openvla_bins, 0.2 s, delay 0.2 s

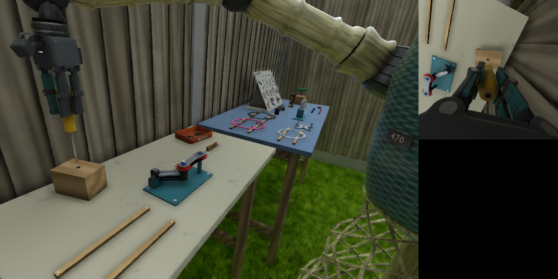R -336 -78 499, -6 92 38, -89 -22 39, 25. Camera 369, 6 -92 -38

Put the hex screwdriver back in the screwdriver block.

128 134 130 128 128 128 0
